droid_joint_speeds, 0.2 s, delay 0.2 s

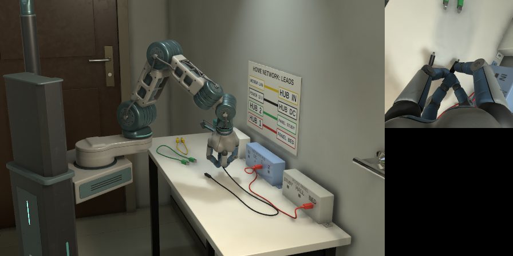R joints 24 59 23 112 -34 55 -11, 374 -341 53, 28 28 -92, 70 -71 0, 2, tips 0 -10 157, 30 0 157, 0 11 158, 8 0 143. Torso joints 539. Base. Camera -942 -1349 666, 72 63 -28, 66 -75 0

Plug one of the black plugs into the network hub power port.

[-0.01, 0.24, -0.16, 0.28, -0.15, -0.32, 0.48, 1.00, 0.000, 0.000, 0.000, 0.000, 0.000, 0.000, 0.000, 0.000, 0.000, 0.000, 0.000, 0.000, 0.000, 0.000, 0.000, 0.00]
